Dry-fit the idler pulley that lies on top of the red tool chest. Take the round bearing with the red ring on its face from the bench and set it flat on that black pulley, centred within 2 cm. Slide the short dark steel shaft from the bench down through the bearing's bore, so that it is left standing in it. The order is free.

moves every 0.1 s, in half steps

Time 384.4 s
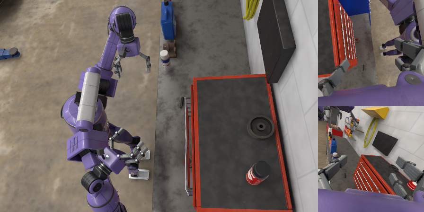C561 R434745344564507576576480438128e396820270 L433738421497590456400496498128e408739504

hold
L503510495498500501500
L509526484493500504500
L516546471490500508500
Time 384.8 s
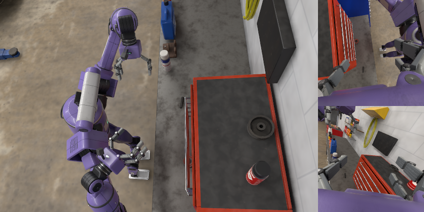C561 R434745344564507576576480438128e396820270 L435742418495588453400494498128e409741505

L522564463485500509500
L528574456481498509500
L530580450478498511500e516538519
L528584448478500513500e516538517
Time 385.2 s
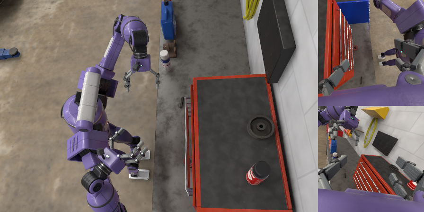C561 R434745344564507576576480438128e396820270 L441759408489581442401486499128e412748509

L528586448478500513500e519540515
L530586448478498511500
L530586448478498511500
L527588451478496511500
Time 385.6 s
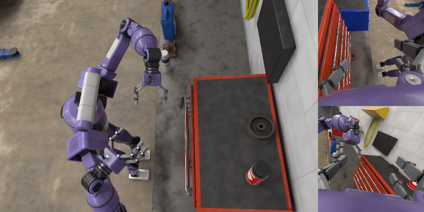C561 R434745344564507576576480438128e396820270 L447778396483569430403476501128e418757510

L525590453478494511500
L522592456478492511500e521544506
L521596460479490509500
L518598465481486507500
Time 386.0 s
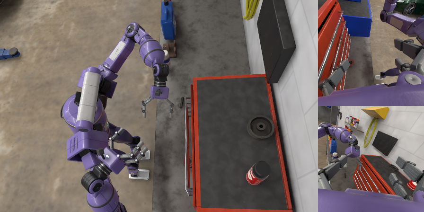C561 R434745344564507576576480438128e396820270 L452799386483556419405469499128e424768511

L515600469481482507500
L512600472482480506500
L509600475484478506500
L506602479486476505500e512542501
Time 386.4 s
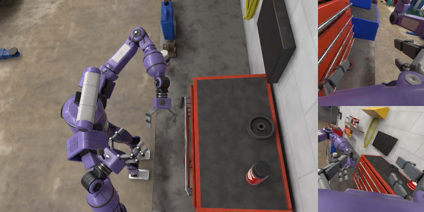C561 R434745344564507576576480438128e396820270 L454821380493545411408463489128e427780513

L505604483489476503500e513534497
L502606486491476502500
L501604488494474500500
L496606491498472499500
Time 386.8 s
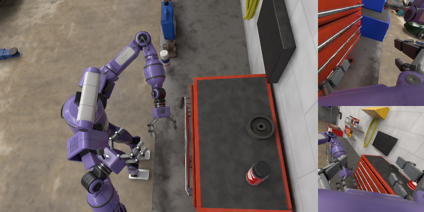C561 R434745344564507576576480438128e396820270 L454841377507540408411461476128e431786510

L493604496501472498500
L494604500503470495500e551498433
L494608500508470492500e557522424
L492606498513470491500
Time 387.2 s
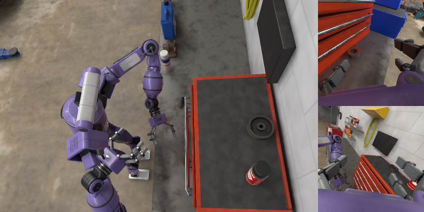C561 R434745344564507576576480438128e396820270 L452867376531541414418465454128e442788497

L493602496516468488500
L497588487517468484500
L502576478515470483500
L512560470513470483500e529578398
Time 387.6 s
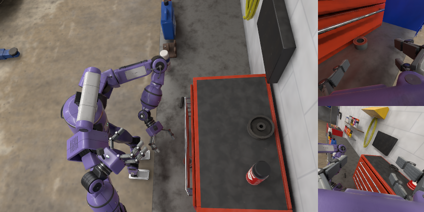C561 R434745344564507576576480438128e396820270 L452886373554544428428480433128e452804477

L522542463513470481500
L535526455511470480500
L541516453507468483500
L549506457504466485500
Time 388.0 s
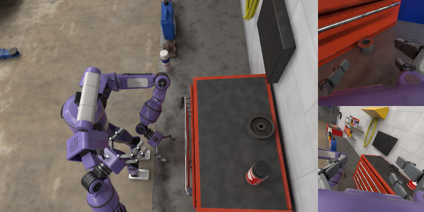C561 R434745344564507576576480438128e396820270 L460891364575540447444494417128e455818456

L553500458504466486500
L552496460501468488500
L549494465501470490500
L540494473500476492500
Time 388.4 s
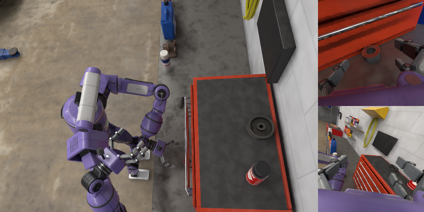C561 R434745344564507576576480438128e396820270 L471890356588533466465499406128e453827442

L530494481500484494500
L517496490499492496500
L505498495
L501500498500498500500
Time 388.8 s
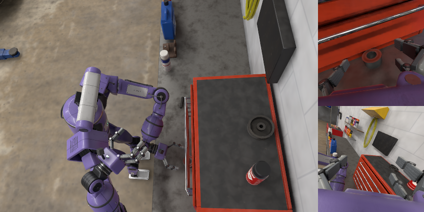C561 R434745344564507576576480438128e396820270 L474890354591531472470500405128e451829437

hold
L500500500500500500493
L509506498
L522514495500500500484e501496496
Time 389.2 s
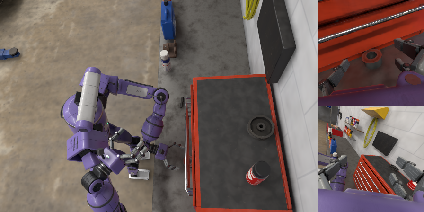C561 R434745344564507576576480438128e396820270 L475890354591531472471500404128e451829437

L533520492
L538522489500500500486
L534524490
L529520493
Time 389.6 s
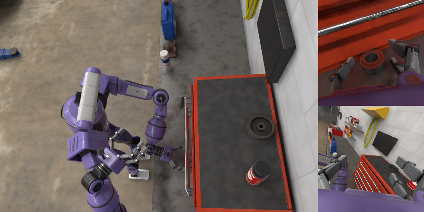C561 R434745344564507576576480438128e396820270 L484896352591531472471500404105e451830435

L518512496
L506504500
hold
L500500500500502500460
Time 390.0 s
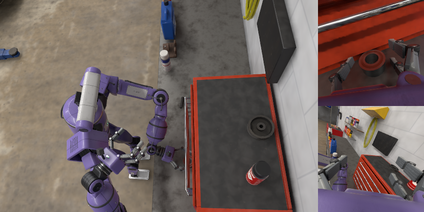C561 R434745344564507576576480438128e396820270 L485897351591531472471500404105e451831435

L500500500500502500460
L500498500500500500460
L500498500500500500460
L500500500500500500460
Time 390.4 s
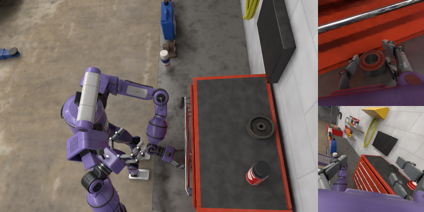C561 R434745344564507576576480438128e396820270 L485896351591531471470500405076e451830436

L500500500500500500460
L500500500500500500490
L500500500500500500490
L500500500500500500490
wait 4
L481498501
L460492504
L445480504501500502500
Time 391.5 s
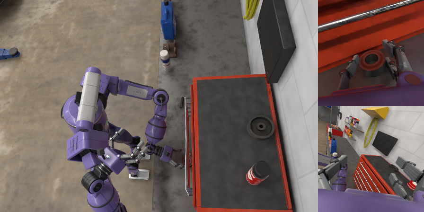C561 R435745344564507576576480438128e396820270 L481896352591531471470500405076e450831436

L442462507501502502500
L444436510503506505500e514460508
L449416511504508509500e519440515
L463402513503508511500e519426528
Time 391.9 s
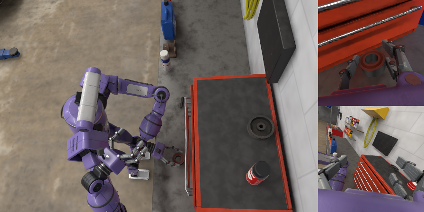C561 R434745344564507576576480438128e396820270 L468884354587537469466501406076e453823438

L477396517503510511500e519418536
L489392518504510509500e517410544
L495388519504510509500
L499386518504508509500
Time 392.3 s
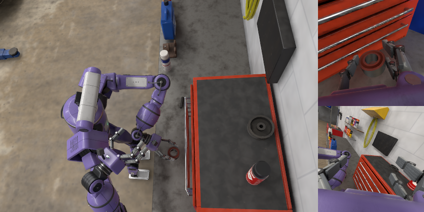C561 R434745344564507576576480438128e396820270 L464862358581546464459501409076e457804448

L499388518504508509500
L502388517502508507500
L502386517503506505500
L503386519
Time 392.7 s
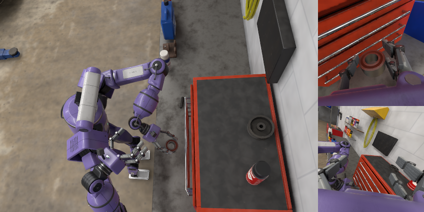C561 R434745344564507576576480438128e396820270 L464838362575553461454500411076e455785459

L503386519500500500500
L506388518
L506386518499498498500
L507386519497496495500
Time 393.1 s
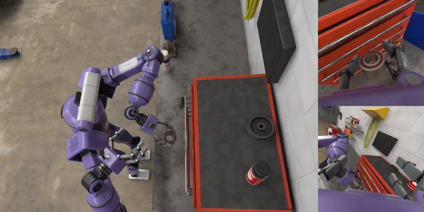C561 R434745344564507576576480438128e396820270 L465818366575554461454501411076e449768468

L509386519498494493500e465434530
L516388519496494491500e464440528
L523390516496492491500
L540400515496492493500
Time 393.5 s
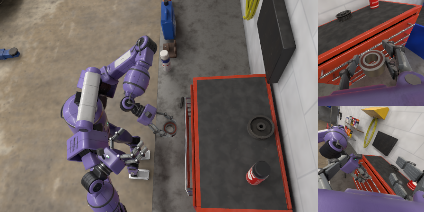C561 R434745344564507576576480438128e396821270 L469791371579550464458501409076e442756474

L557406511496492491500
L575424507496492491500
L588440503496492491500
L598460499496492491500
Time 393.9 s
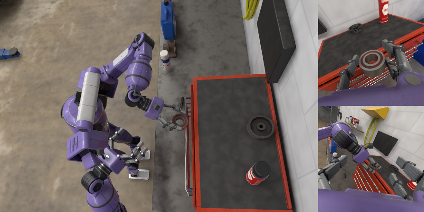C561 R434745344564507576576480438128e396820270 L485774372584544468464501407076e440753476

L603476494496492491500
L606488491496494491500
L606496489498494491500e517516476
L604498489498494493500
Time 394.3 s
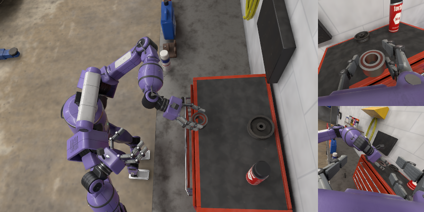C561 R435745344564507576576480438128e396820270 L508772371588539472469501405076e444757471

L604498489496494493500
L604500489496494493500
L602500490498494491500
L594498490498494491500
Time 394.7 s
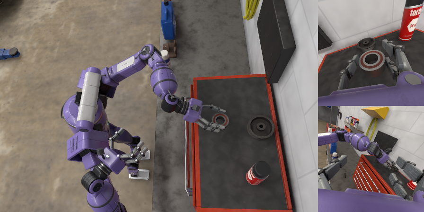C561 R434745344564507576576480438128e396820270 L532772368591535476474500403076e448762462

L583498491498496493500
L562500492499498496500
L539500494499498496500
L516498496
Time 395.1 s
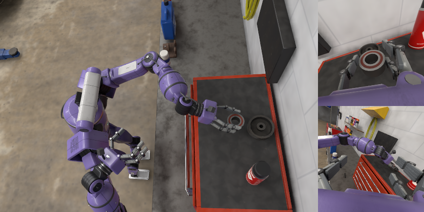C561 R435745344564507576576480438128e396820270 L546772367592532478477500403076e451766453

L502496499
hold
hold
hold
hold
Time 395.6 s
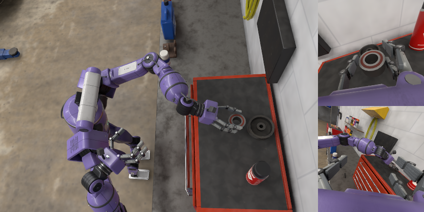C561 R434745344564507576576480438128e396820270 L548772366593531478477500403076e451766453

L517498498
L540500496
L564502492
L581502491
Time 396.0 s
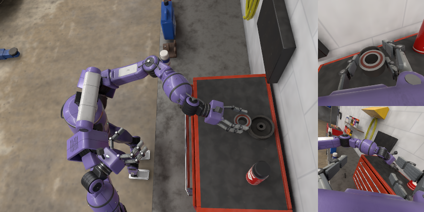C561 R434745344564507576576480438128e396820270 L556772366592531478477500403076e452768447

L581500491
L575500491
L558504493
L540510496
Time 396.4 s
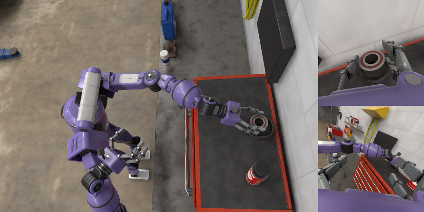C561 R435745344564507576576480438128e396820270 L573774364592532478477500403076e451773428

L523516498
L509520498
L501514498
hold
